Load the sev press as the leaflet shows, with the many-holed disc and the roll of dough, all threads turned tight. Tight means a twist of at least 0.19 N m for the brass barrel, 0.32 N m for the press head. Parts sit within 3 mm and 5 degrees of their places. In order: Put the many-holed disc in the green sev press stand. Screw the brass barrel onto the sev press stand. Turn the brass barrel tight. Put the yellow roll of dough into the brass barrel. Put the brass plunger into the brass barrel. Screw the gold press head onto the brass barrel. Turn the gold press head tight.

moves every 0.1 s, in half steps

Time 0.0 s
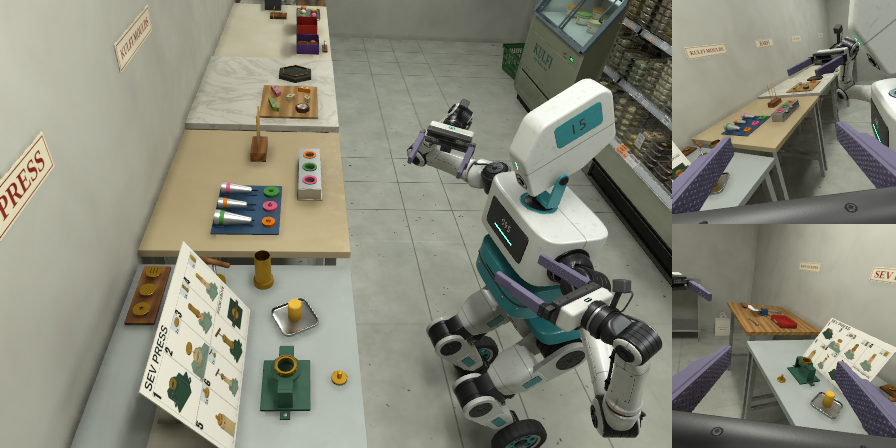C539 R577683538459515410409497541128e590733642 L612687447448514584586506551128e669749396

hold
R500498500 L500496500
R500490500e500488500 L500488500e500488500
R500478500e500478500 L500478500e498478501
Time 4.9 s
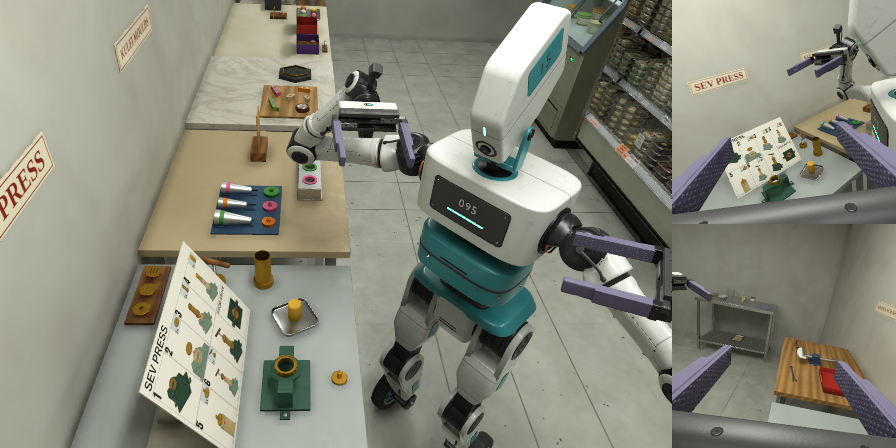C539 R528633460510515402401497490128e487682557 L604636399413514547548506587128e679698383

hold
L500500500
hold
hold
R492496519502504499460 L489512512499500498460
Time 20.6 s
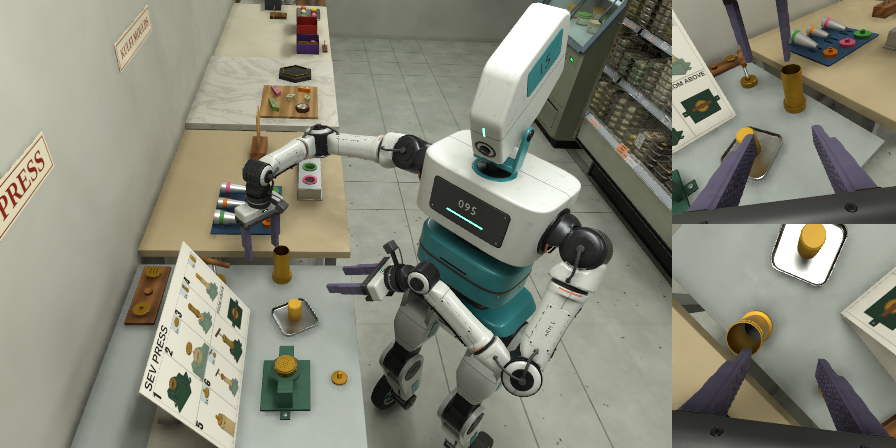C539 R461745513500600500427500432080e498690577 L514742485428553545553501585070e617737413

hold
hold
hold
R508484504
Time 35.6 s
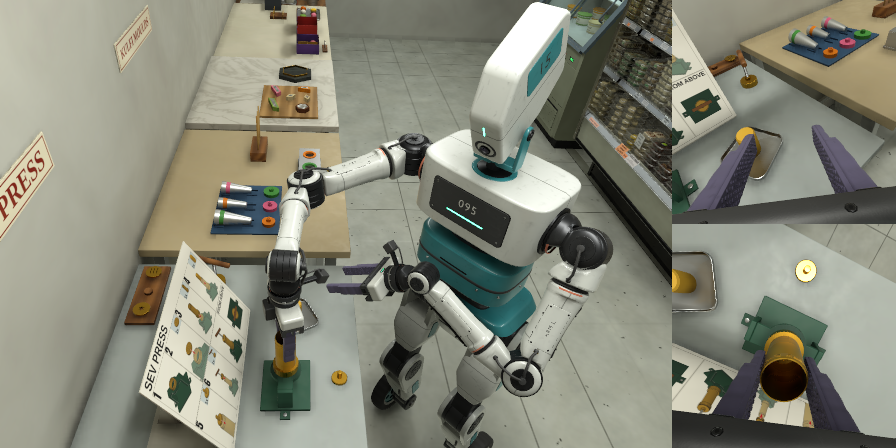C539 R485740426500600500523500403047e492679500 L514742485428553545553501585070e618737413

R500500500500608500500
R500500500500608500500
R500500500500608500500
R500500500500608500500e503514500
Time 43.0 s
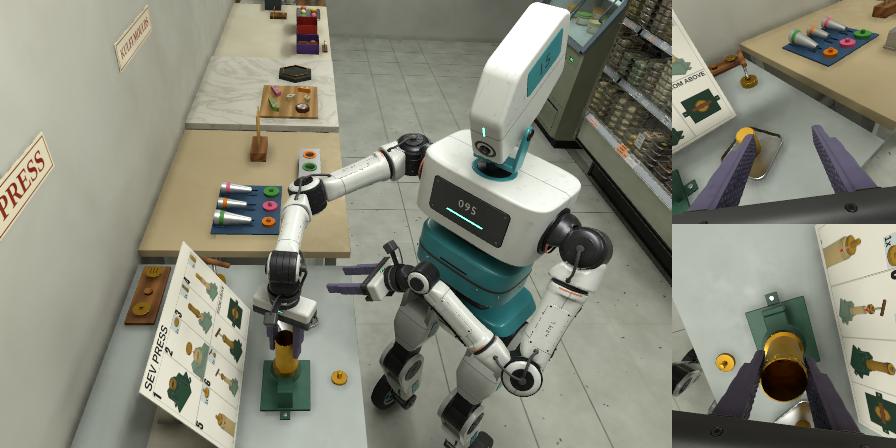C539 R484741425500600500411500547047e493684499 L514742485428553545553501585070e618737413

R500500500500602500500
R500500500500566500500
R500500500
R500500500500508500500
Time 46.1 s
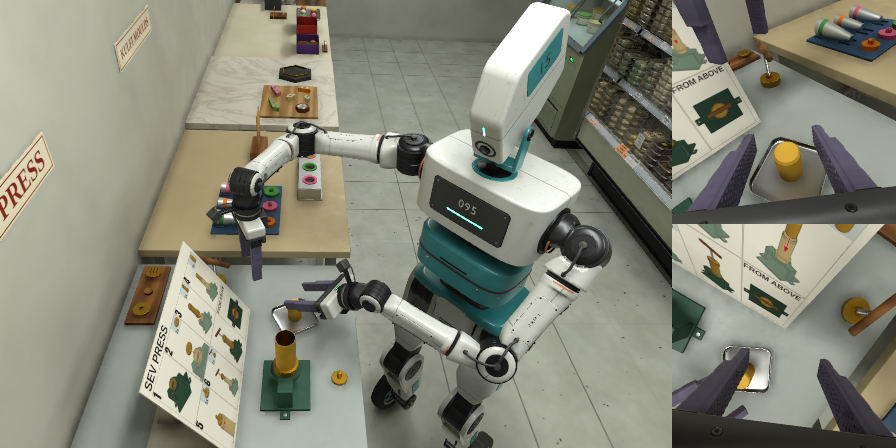C539 R457734486500600499457501590085e486677556 L487753479428553545553500585070e602730416

R442534578500510500500
R438534573500510500500
R433534564501510502500
R430532554501510502500
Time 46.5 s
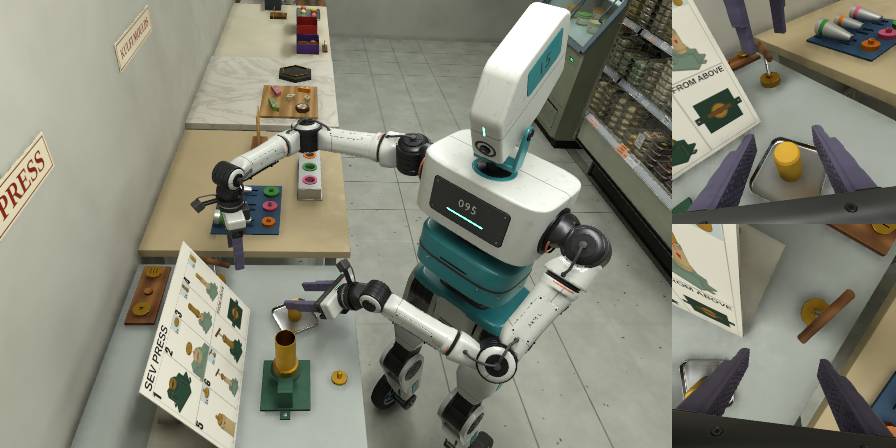C539 R442742504500600499465501594085e489678563 L487753479428553545553500585070e602730416

R432528537500508500500
R439522521501506502500
R448514506501506502500
R459506497
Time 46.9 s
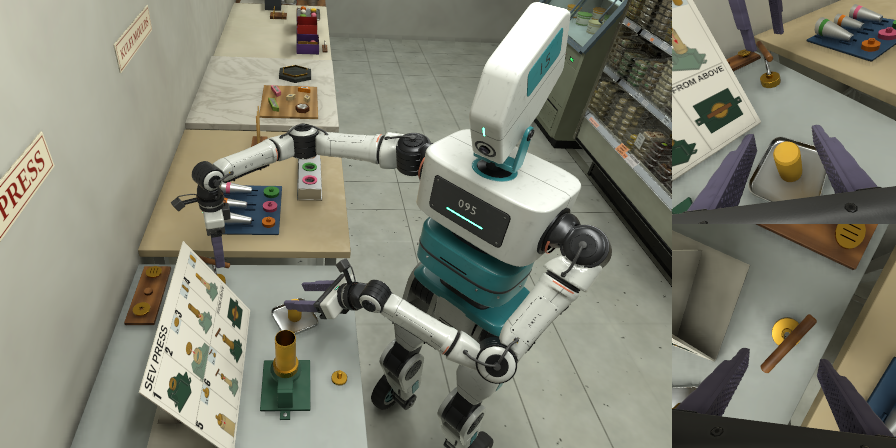C539 R430747510500600500470500595085e487680557 L487753479428553545553500585070e602730416

R479502496
R493500498
hold
hold
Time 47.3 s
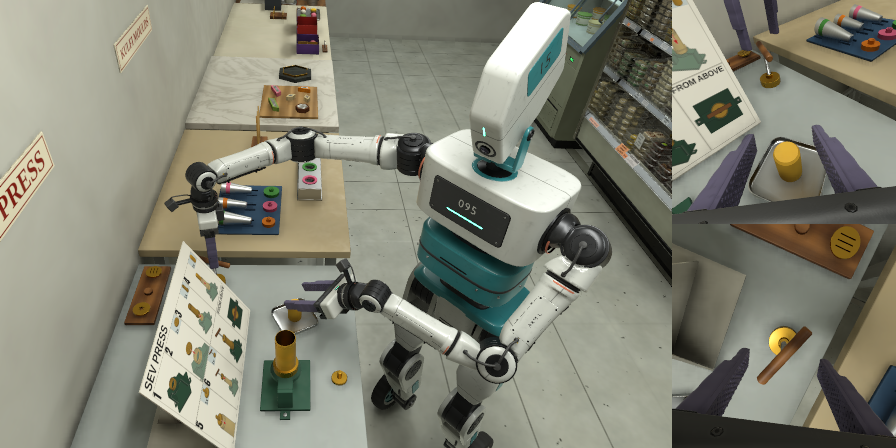C539 R426748509500600500471500596085e486680554 L487753479428553545553500585070e602730416

L496514501500500500478
L491528502
L491530505
L492526506
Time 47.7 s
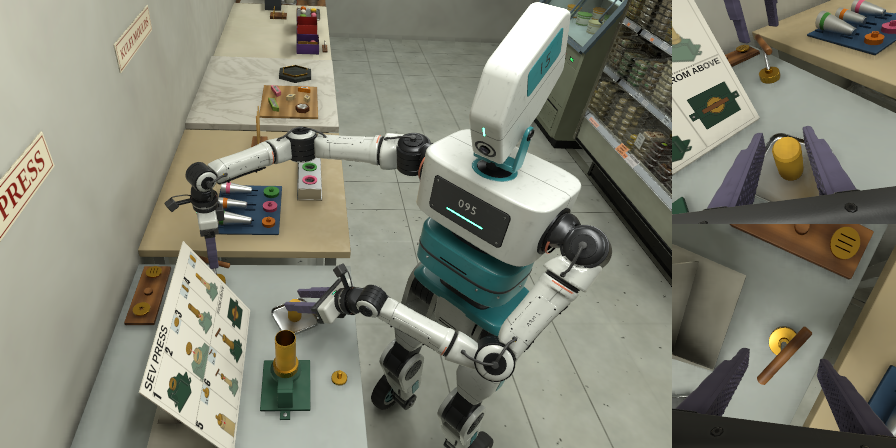C539 R425748509500600500471500596085e486680554 L485759479428553545553500585048e602730418

L494518505
L497512503
L498506501
hold
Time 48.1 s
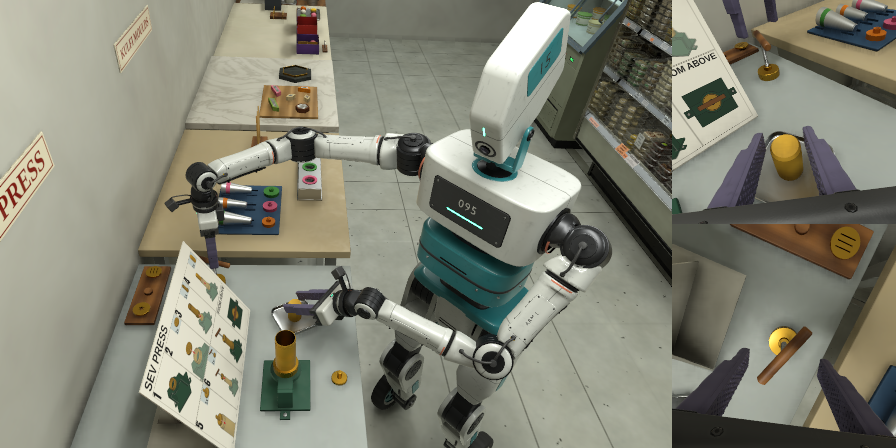C539 R426748509500600500471500596085e486680554 L484761480428553545553500585048e601731419

hold
L500500500500500500497
hold
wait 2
L500500500500500500497
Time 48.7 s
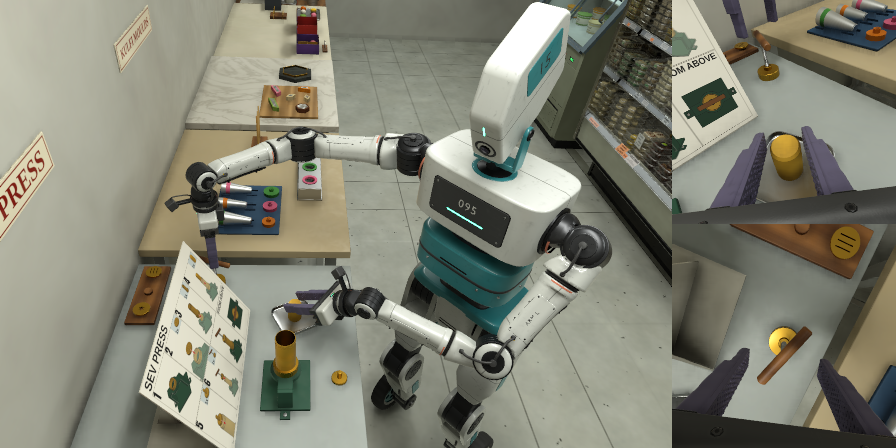C539 R426748509500600500471500596085e486680554 L484761480428553545553500585045e601731419

hold
L500500500500500500497
hold
L500500500500500500497
hold
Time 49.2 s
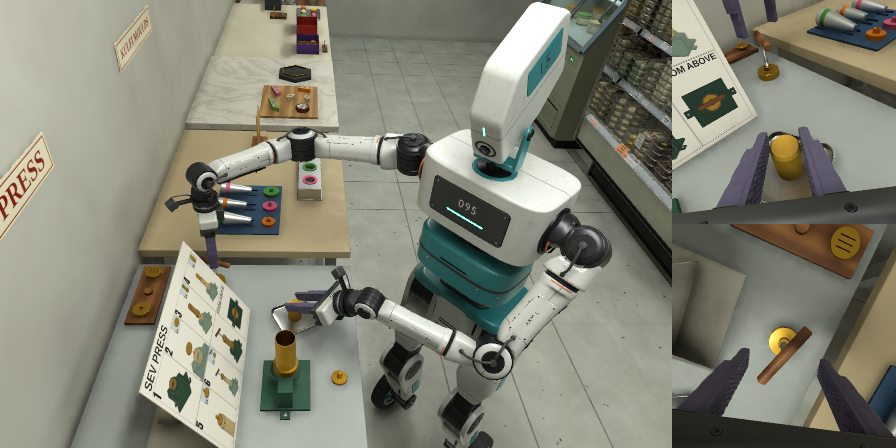C539 R426748509500600500471500596085e486680554 L484761480428553545553500585037e601731419

L500498500500500500497
L500488500
L500474500
L499458496500496500497
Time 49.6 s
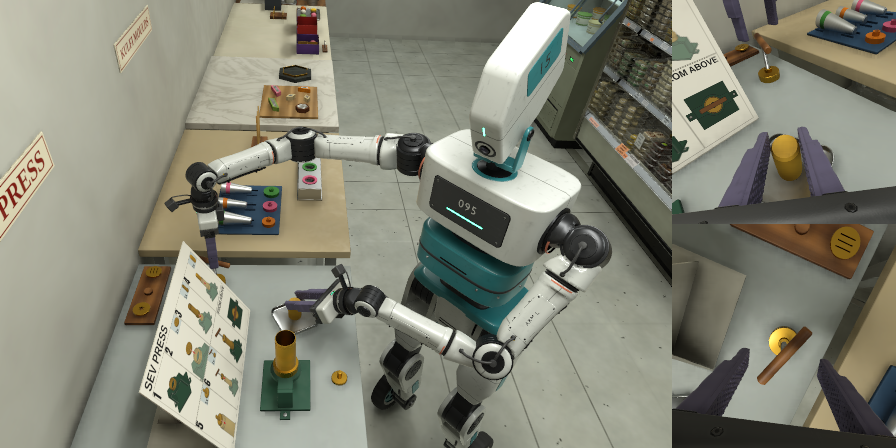C539 R426748509500600500471500596085e486680554 L484758480428553545553500585035e601730419

L499444493500492500500
L497426484500490500500
L497418474500488500497
L496416460500488500500
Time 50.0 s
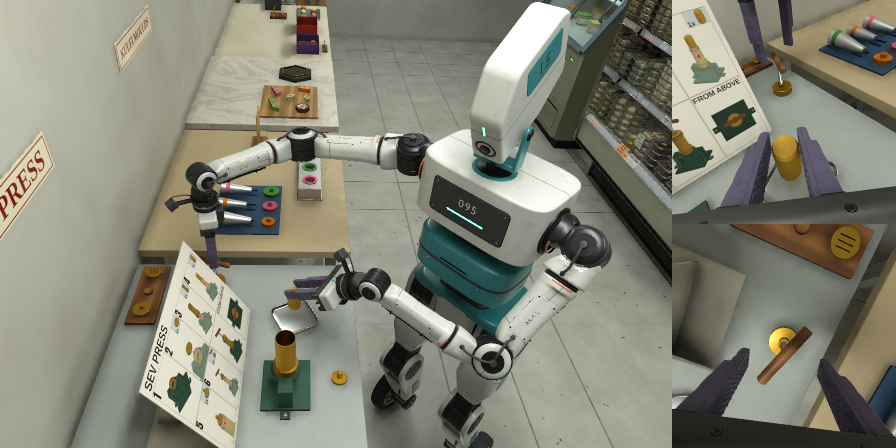C539 R426748509500600500471500596085e486680554 L484745477425553540548500588033e599728417

L497416448500486500500
L498422437500486500500
L496428431500486500497
L495434424500486500500
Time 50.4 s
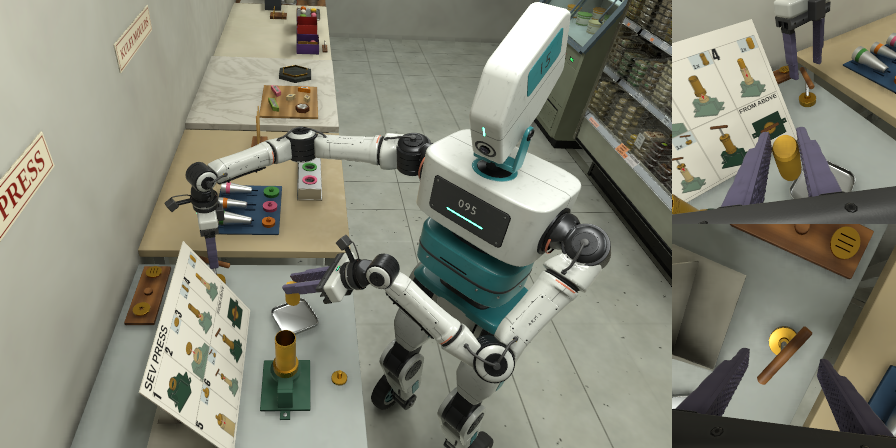C539 R426748509500600500471500596085e486680554 L483725463421553531537500593032e596723412

L497440420500486500500
L496446416500486500500
L497454413500486500500
L496464416500486500500
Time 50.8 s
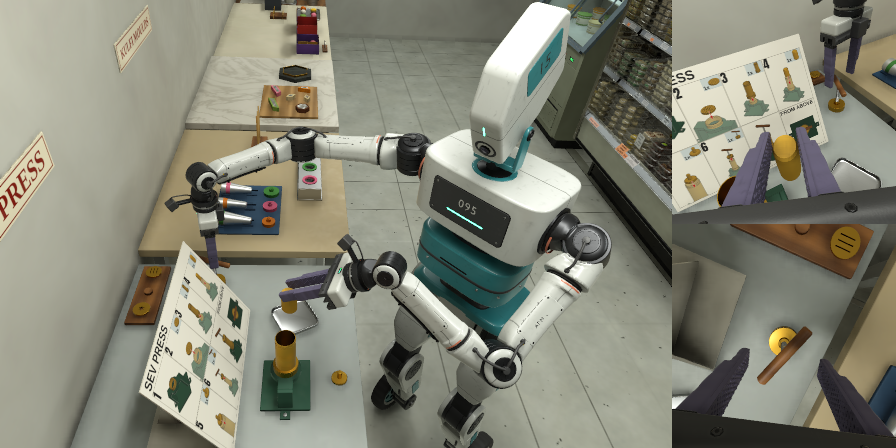C539 R426748509500600500471500596085e486680554 L483713444419554522527500596031e596717404

L496472421501488502500
L496484431500490500500
L498494443498492501500
L499508460498492501500
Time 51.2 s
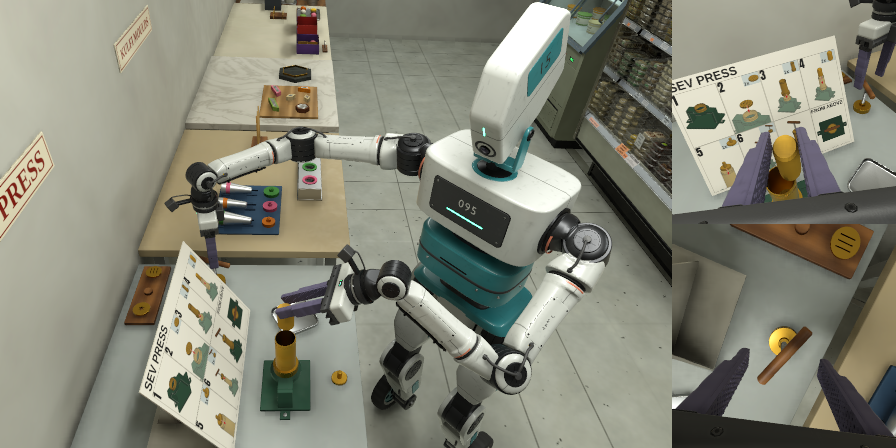C539 R426748509500600500471500596085e486680554 L482709429417553516519500598031e599714399

L500518477500494500500
L500512490
hold
hold
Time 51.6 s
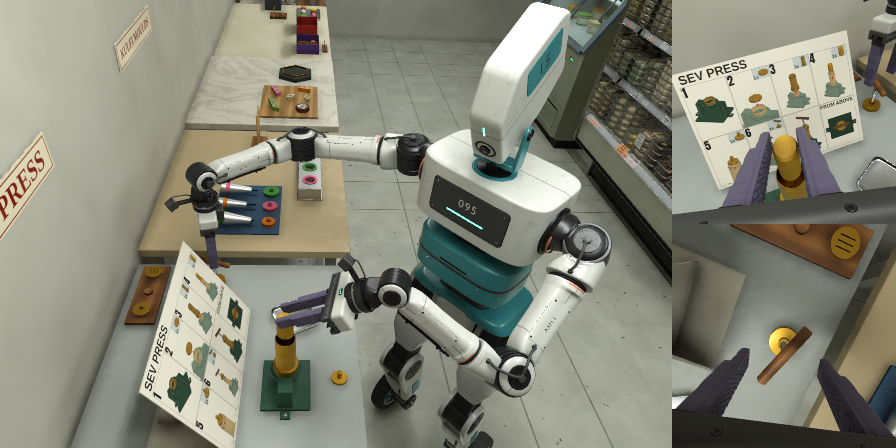C539 R426748509500600500471500596085e486680554 L482711426416553514516500599031e600715399

hold
L500506500
L501514502
L500516500
L500516500
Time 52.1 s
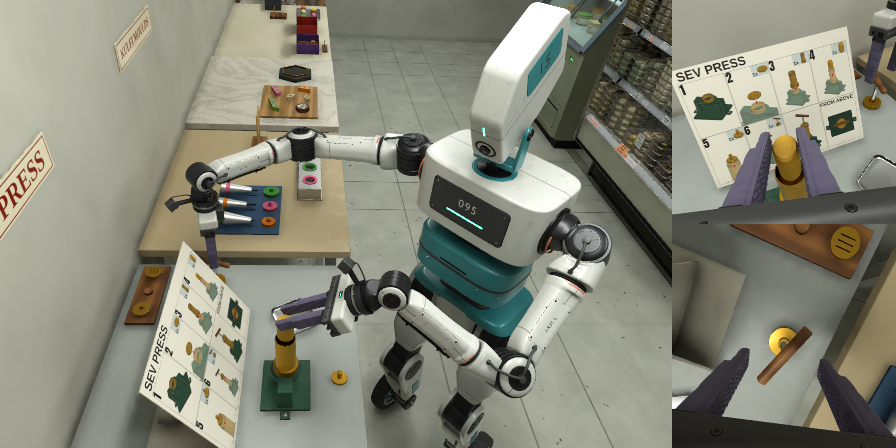C539 R426748509500600500471500596085e486680554 L482714426416553514516500599031e601716399

L500526500
L500536500e512522511
L500538500
L500534500
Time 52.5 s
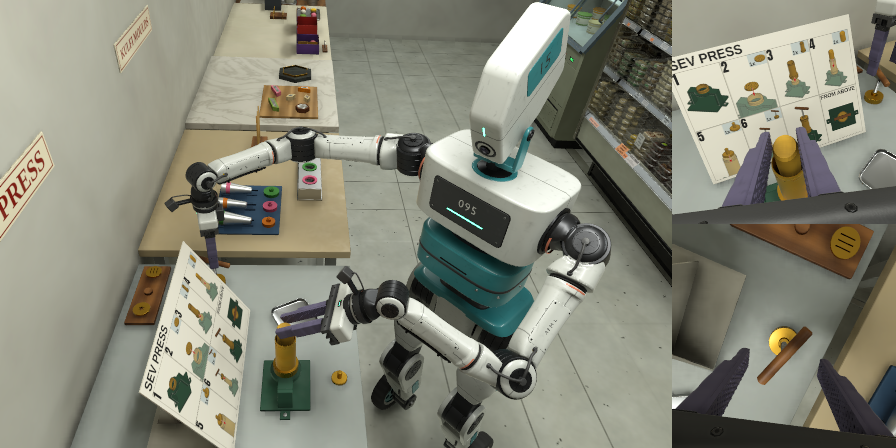C539 R426748509500600500471500596085e486680554 L482721426416553514516500599031e603720401

L500530500
L501524502
L501516502
hold
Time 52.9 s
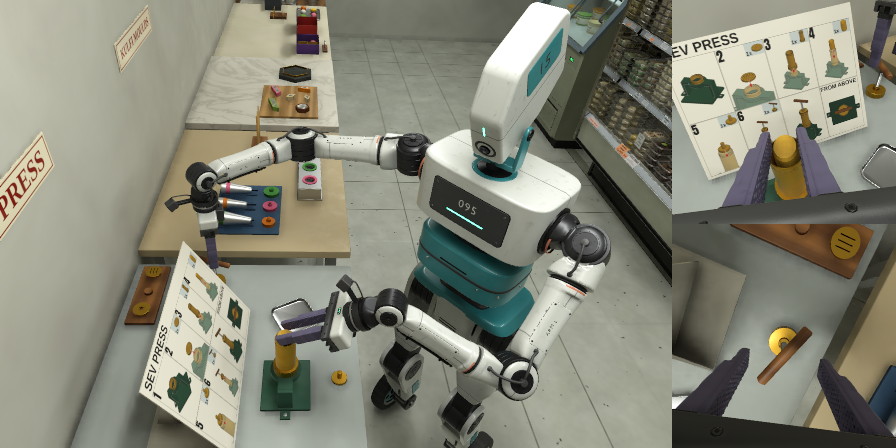C539 R426748509500600500471500596085e486680554 L482726426416553514516500599031e605722402

hold
hold
L500498500500500500524
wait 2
L500500500
hold
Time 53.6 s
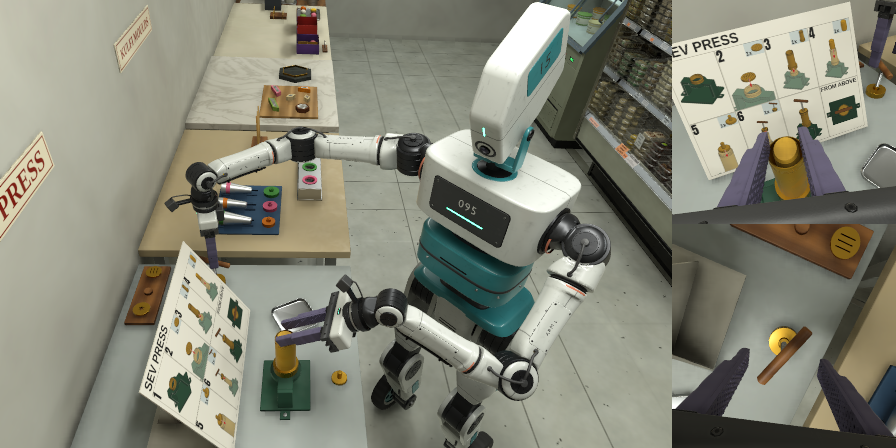C539 R426748509500600500471500596085e486680554 L482726426416553514516500599048e605722402

hold
hold
hold
L506496498
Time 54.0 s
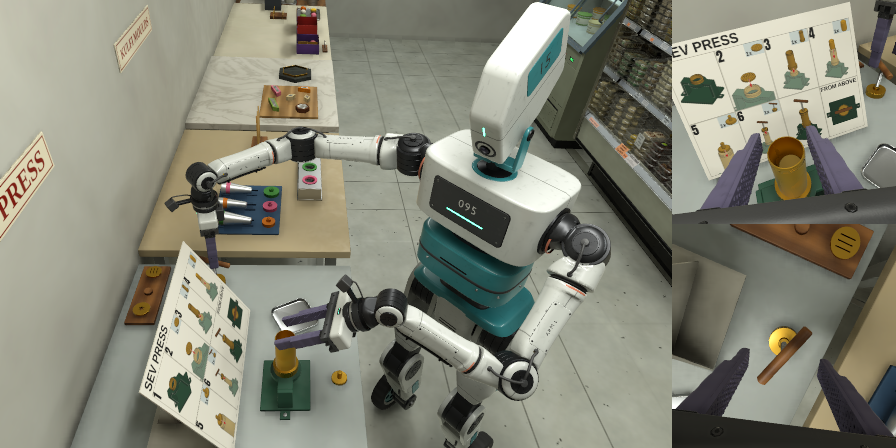C539 R426748509500600500471500596085e486680554 L482726426416553514516500599055e605722402

L516486497
L537486495500502500500
L562498494500504497500
L579516496500506497500
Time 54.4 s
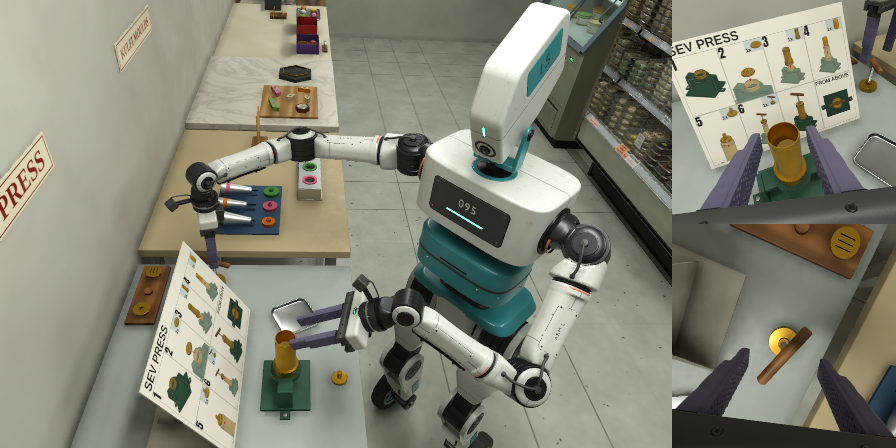C539 R426748509500600500471500596085e486680554 L493725425417554515518500598055e611723398

L587536499500508497500
L585556506500508497500
L574572512500508497500
L559582516500506497500
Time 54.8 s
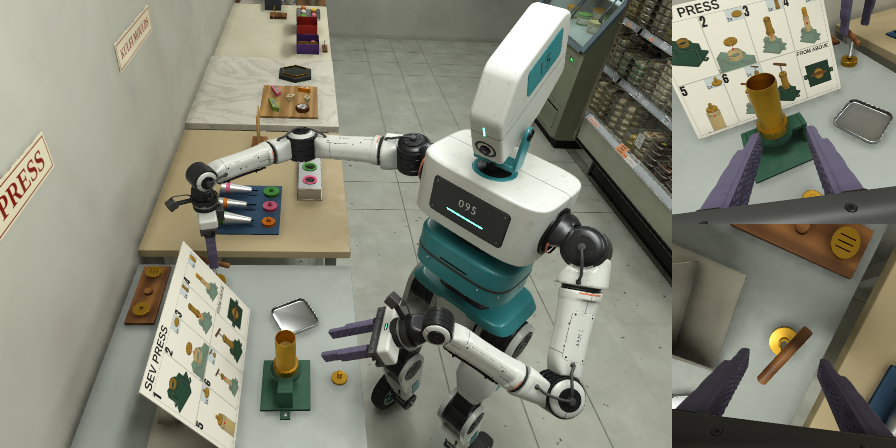C539 R426748509500600500471500596085e486680554 L509736426419555519523500597055e630729396

L546588519497506497500
L535584518497506497500
L525574516500506497500
L516562513
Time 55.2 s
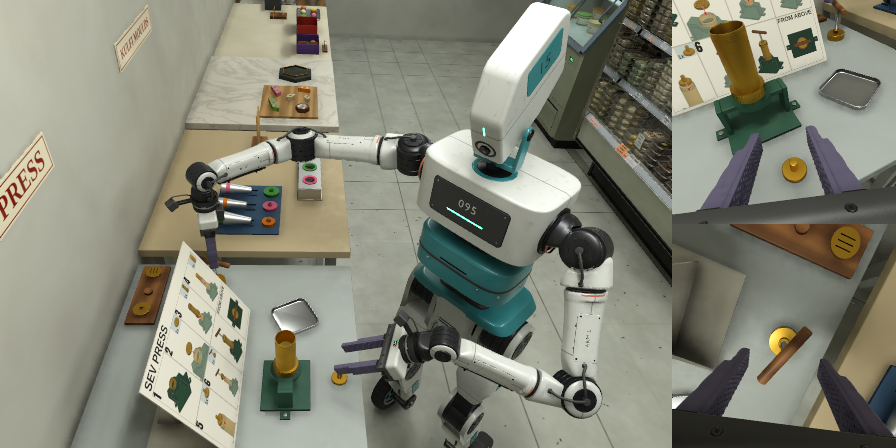C539 R426748509500600500471500596085e486680554 L517756430421557523528500596055e642733399

L509550508499504498500
L505532506
hold
L501502502
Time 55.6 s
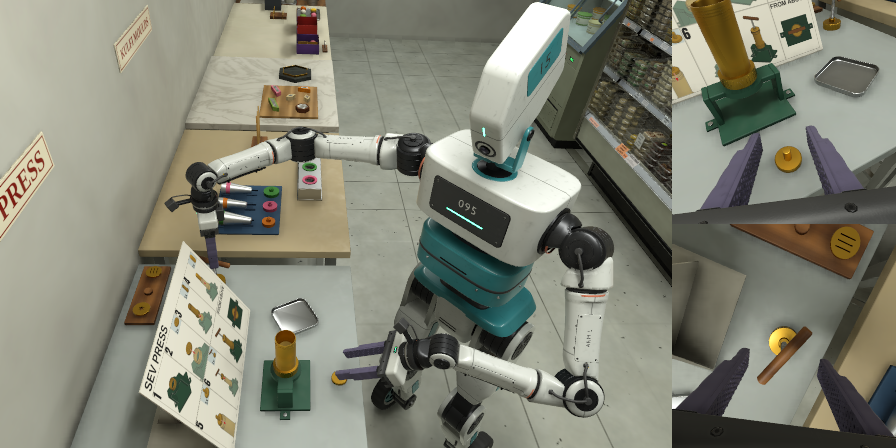C539 R426748509500600500471500596085e486680554 L518761431422557524529501596055e644734401

hold
L500500500
L497508500500500500467
L492522499
L488528502
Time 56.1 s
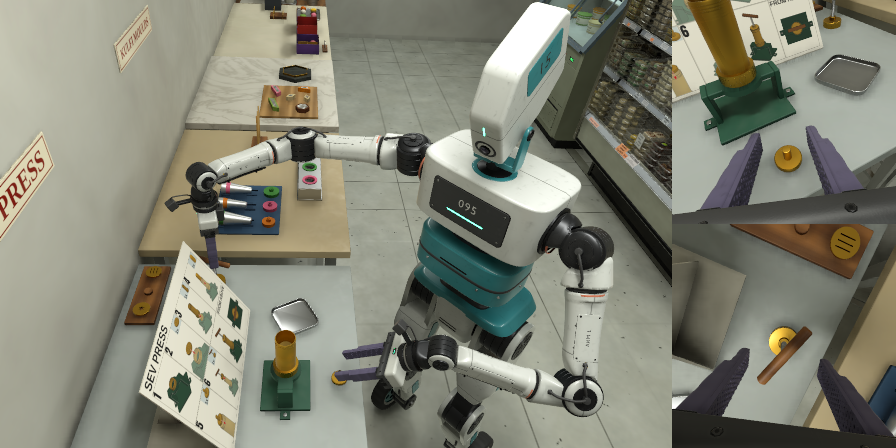C539 R426748509500600500471500596085e486680554 L518763431422557524529501596055e644735401

L490528503
L493524503
L494514502
L497508500
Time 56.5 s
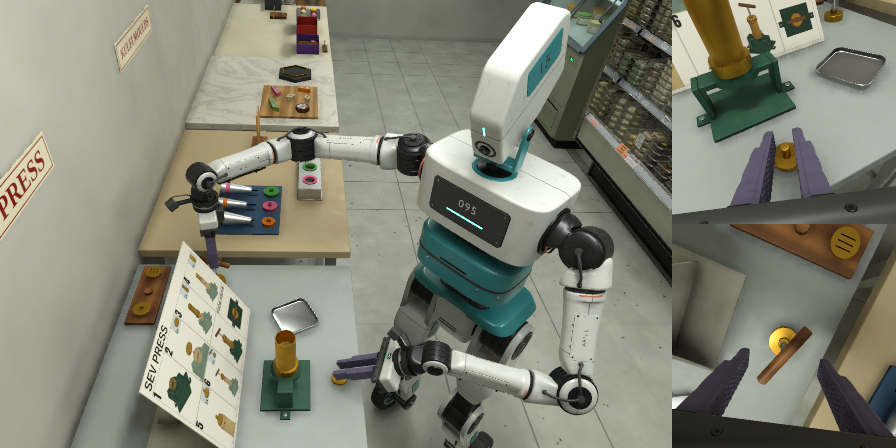C539 R426748509500600500471500596085e486680554 L516769432422557524529501596022e642736403

hold
hold
L500500500
hold
L500500500500500500496
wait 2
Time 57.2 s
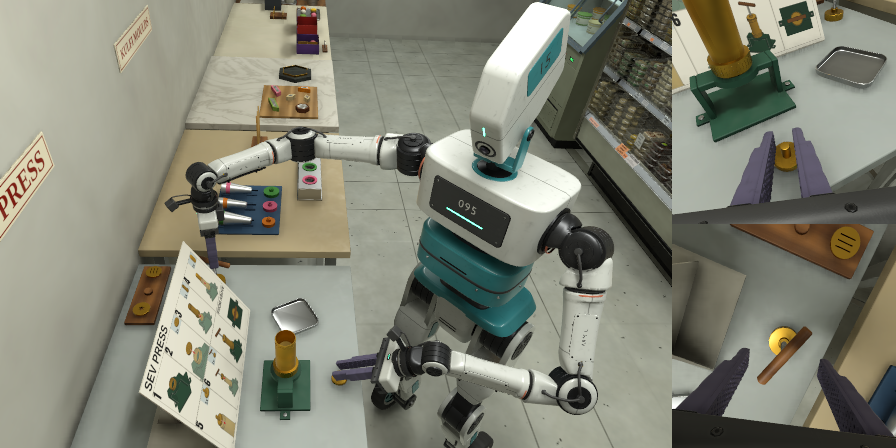C539 R426748509500600500471500596085e486680554 L516769432422557524529501596022e642736403

hold
L500500500500500500496
hold
L500500500500500500496
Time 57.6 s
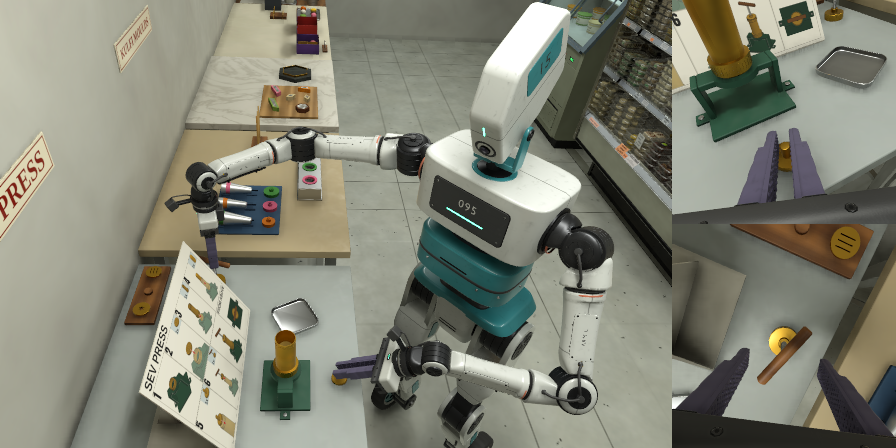C539 R426748509500600500471500596085e486680554 L516769432422557524529501596012e642736403

hold
L500500500500500500497
hold
L500494500
L500482500
L499464498500498500500
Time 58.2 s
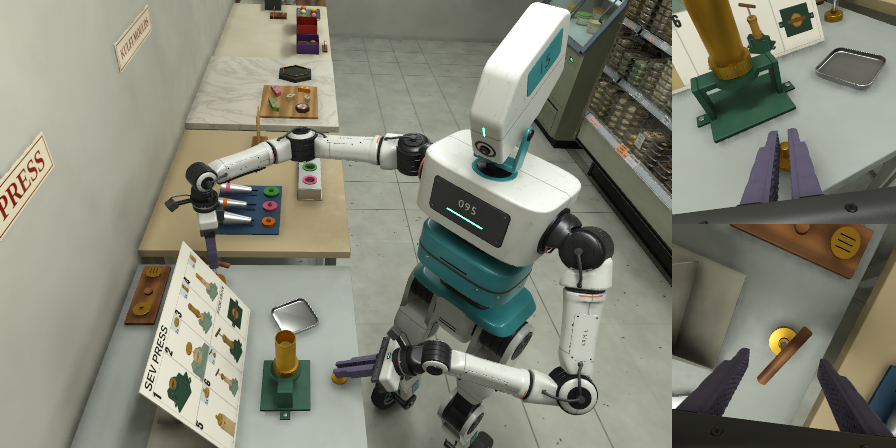C539 R426748509500600500471500596085e486680554 L516768432422558524529500596011e642736403

L497448497
L496432495500496500500
L495418491500496500500
L490408488500496500500
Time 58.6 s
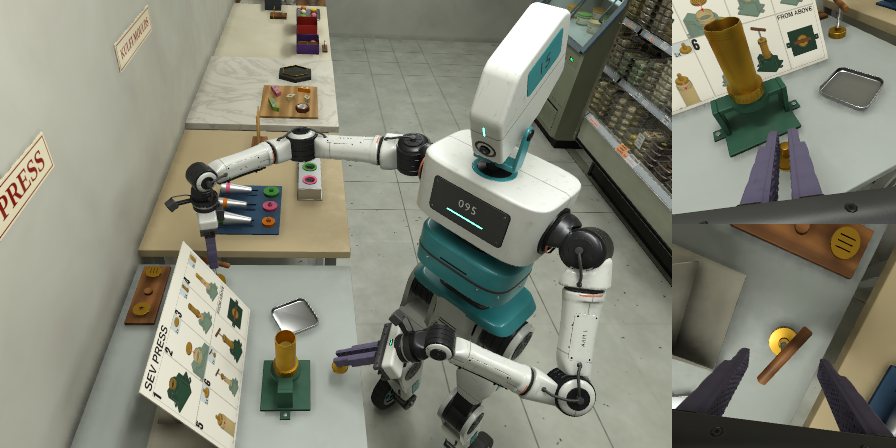C539 R426748509500600500471500596085e486680554 L515753431421558521527500596011e639734401

L486404486500496500500
L477404485500494500500
L469404484500494500500
L459412484501496502500
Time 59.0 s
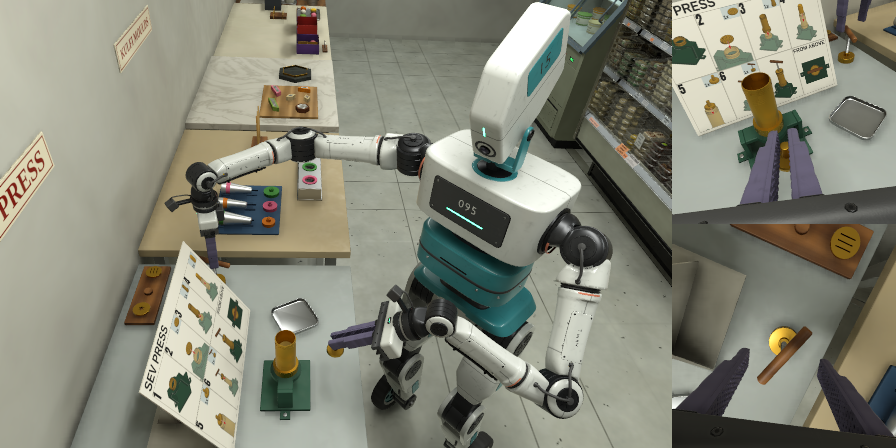C539 R426748509500600500471500596085e486680554 L510732427421558518523500597011e627728396

L443422484501496502500
L432440488500494500500
L425460496500494500500
L426480501498496501500
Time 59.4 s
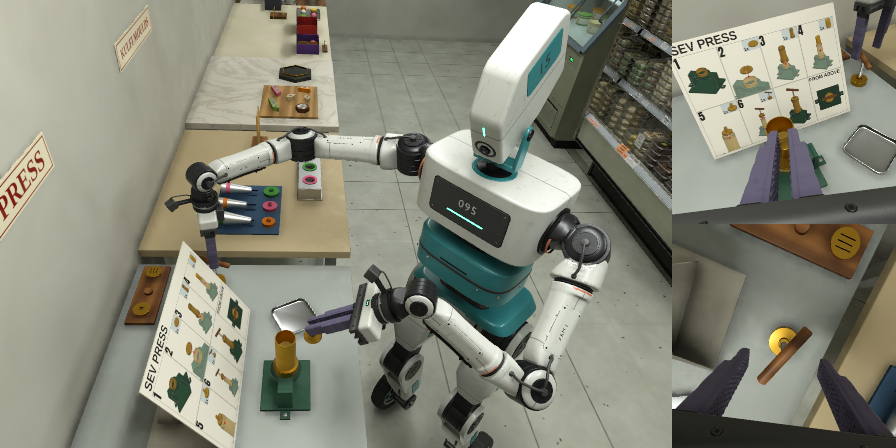C539 R426748509500600500471500596085e486680554 L498719425420558516519500598011e610720396

L436496503498496501500
L450506505
L463510505
L476508502501498502500
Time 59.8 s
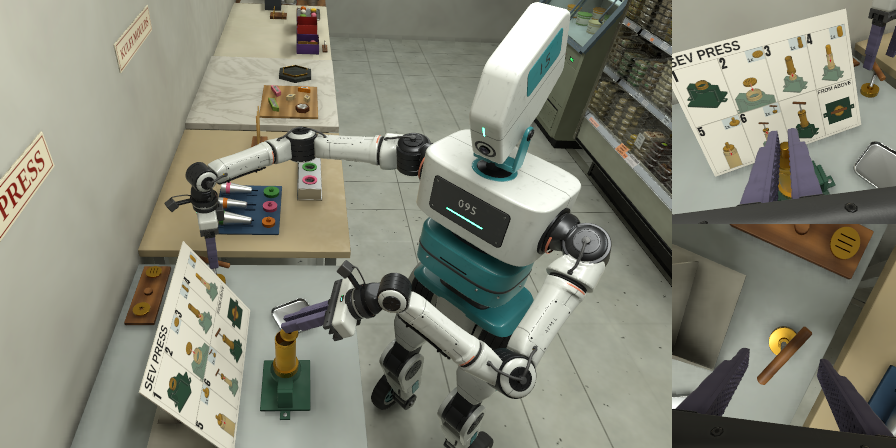C539 R425748509500600500471500596085e486680554 L484718426420558514517500598011e601717400

hold
hold
L500500500498500501500
L500500500
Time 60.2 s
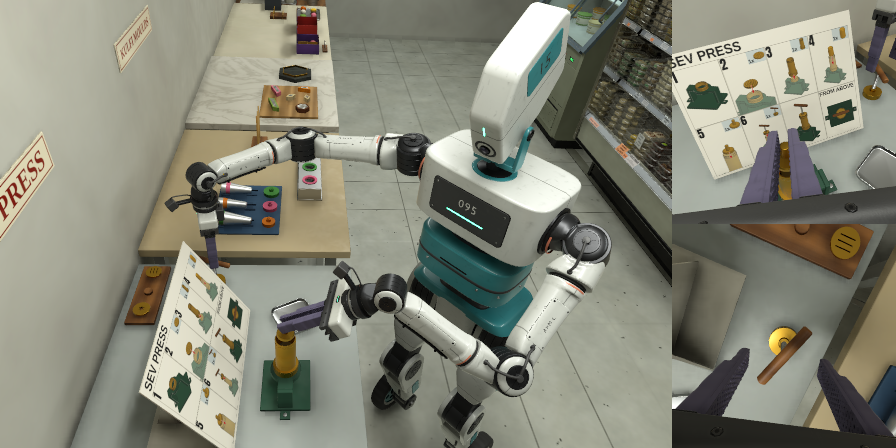C539 R426748509500600500471500596085e486680554 L483719426419558513517500599011e600717400

hold
L500502500
L500510500
L499514498
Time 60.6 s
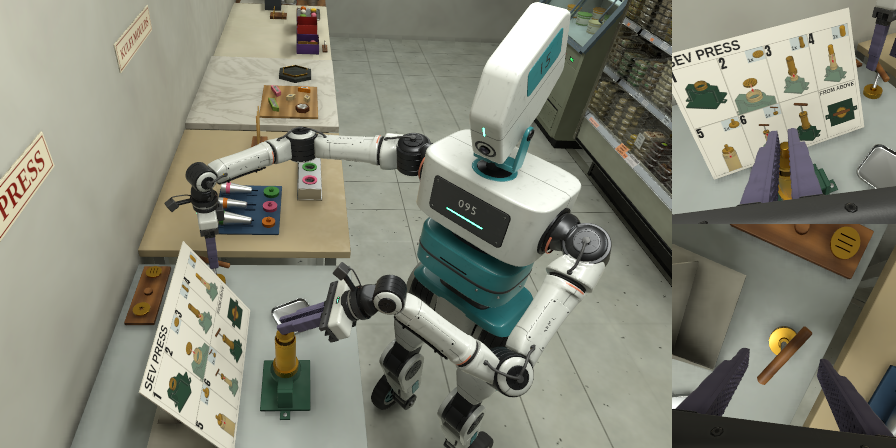C539 R426748509500600500471500596085e486680554 L482720426419557513517501599011e601717400

L499514498
L500516500
L503520500
L502520499
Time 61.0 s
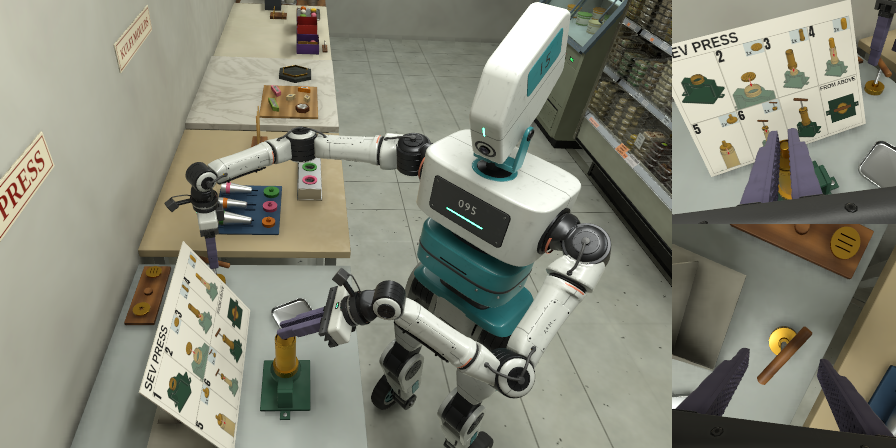C539 R426748509500600500471500596085e486680554 L483724426419557513517500599011e602719401

L500520500
L500518500
L500514500
L500510500
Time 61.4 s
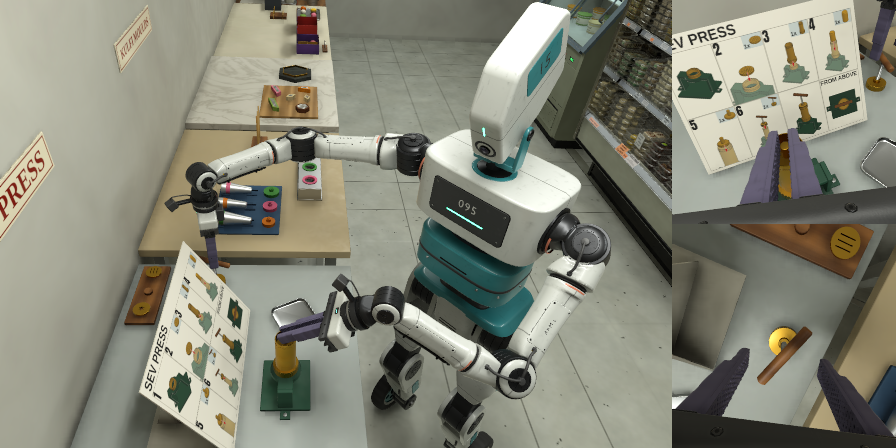C539 R426748509500600500471500596085e486680554 L482728425419557513517500599011e603721401

hold
hold
hold
L500498500500500500506
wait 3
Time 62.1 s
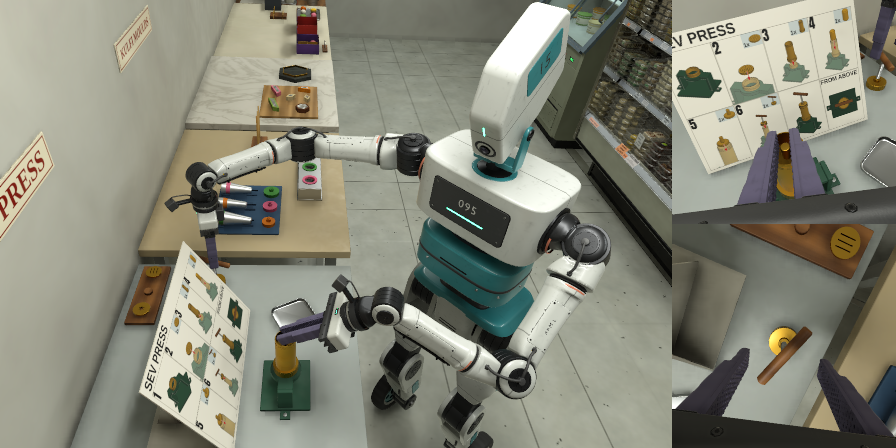C539 R426748509500600500471500596085e486680554 L482728425419558513517501599014e603721402

hold
hold
L500496500
L500486500
L500478500
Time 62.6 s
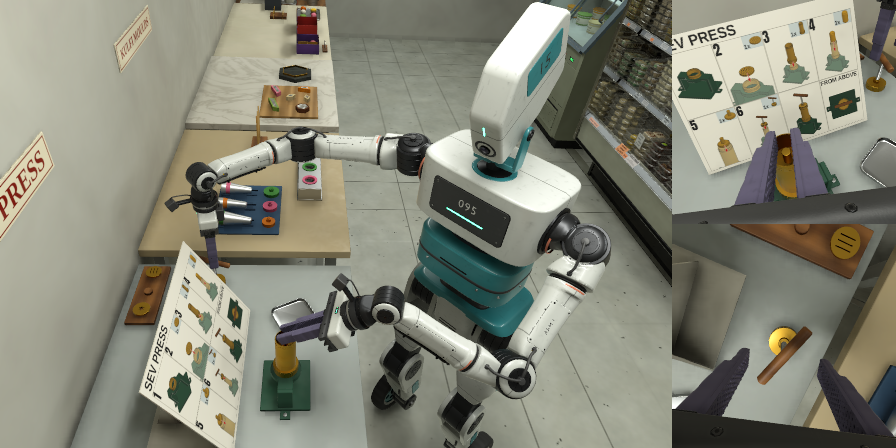C539 R426748509500600500471500596085e486680554 L482727425419557513517501599017e603720401

L500478500
L501484502
hold
L500498500
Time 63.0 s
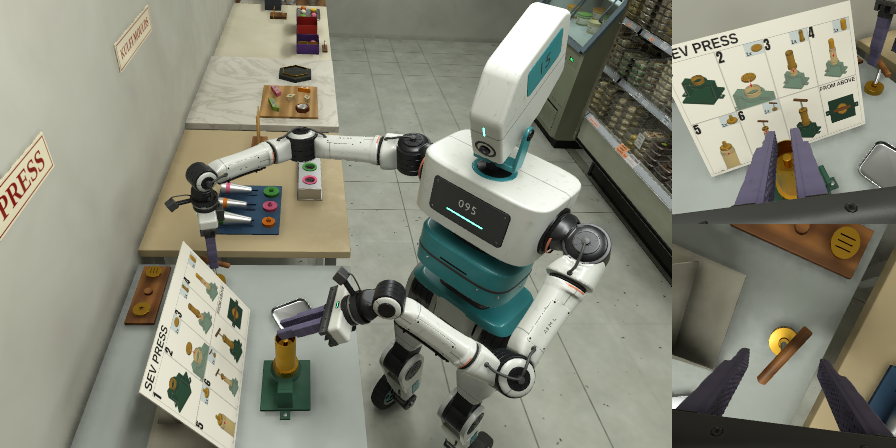C539 R426748509500600500471500596085e486680554 L483723426419557513517501599017e602719401

hold
hold
R500500500500502500483 L513490494500498500500
R500504500 L527480489500496500500
R500522500 L539470481500494500500
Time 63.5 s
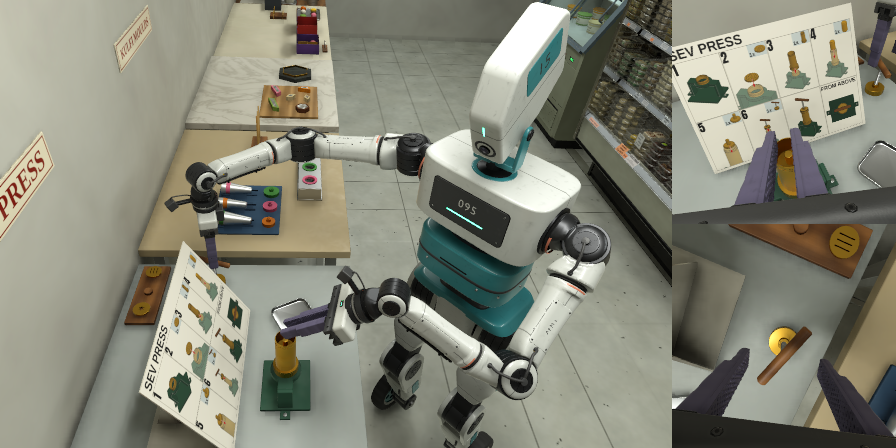C539 R425748509500600500472500596085e486680554 L485721424419557512515501599017e603719399

R500544500 L549464478500492500500
R500564500 L561456474500490500500
R500572500e502520493 L569450470502488499500
R500570500e500516490 L570450472502488499500
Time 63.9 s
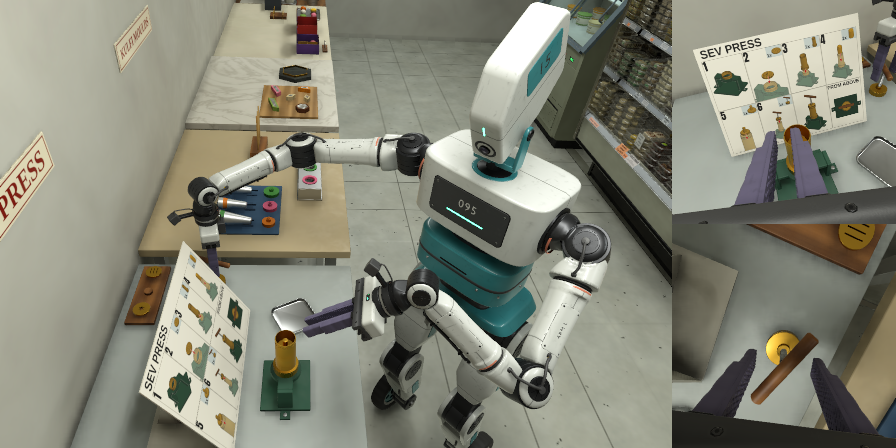C539 R426761509500600500472500596068e486684552 L499711419418557506507500600017e610718394

R500564500e501520489 L567454472500490500500
R500554500 L560462475499492498500
R500542500 L551470480499492498500
R500530500 L540480483500494500500
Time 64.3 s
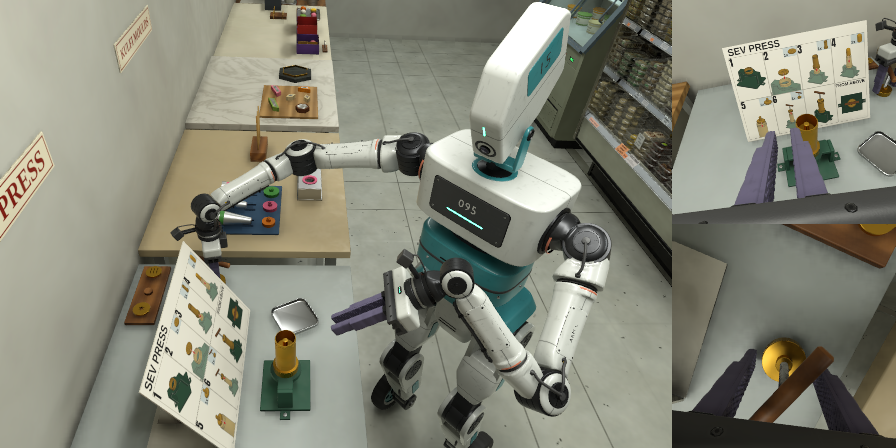C539 R426773509500600500471500596068e486688550 L512702414418557500500501600017e616716389

R498520501 L530490486502496499500
R499510498 L517496492
hold
hold
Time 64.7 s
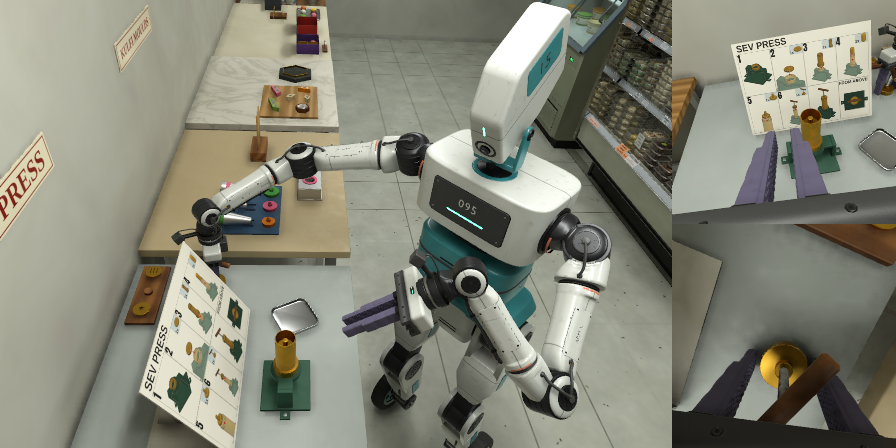C539 R425776509500600500471500596068e487689549 L516701411418558499498500600017e618715387

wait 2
R500500500500500500460
R500500500500500500460
R500500500500500500460
R500500500500500500460
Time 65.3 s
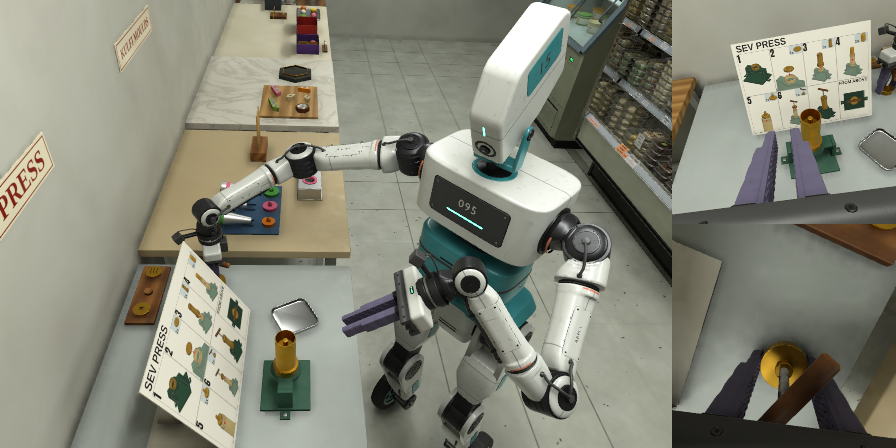C539 R425776509500600500471500596054e487689549 L516701412418558499498500600017e618715388

R501498502500498500490
R506490501500496500490
R514478502500494500490 L501500502
R533468499500484500500
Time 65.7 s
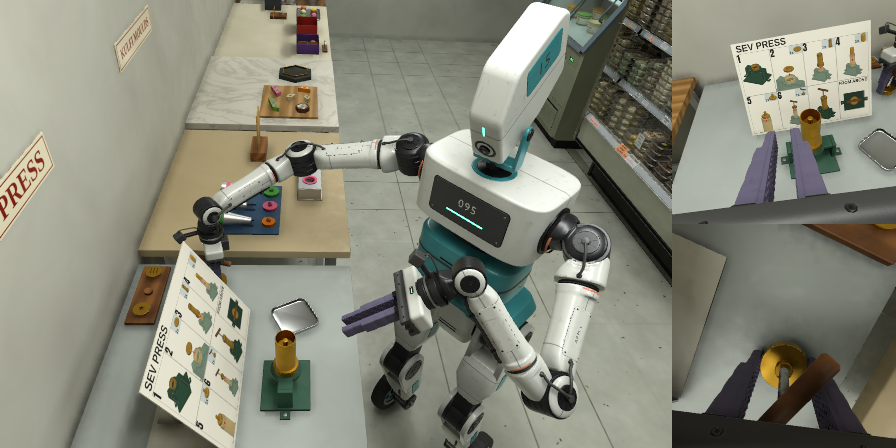C539 R427774509500600500469500595054e487688551 L516701412418558499498500600017e618715388

R550462495500474500500
R561456484500468500500
R561452471499464498500
R558452461500462497500
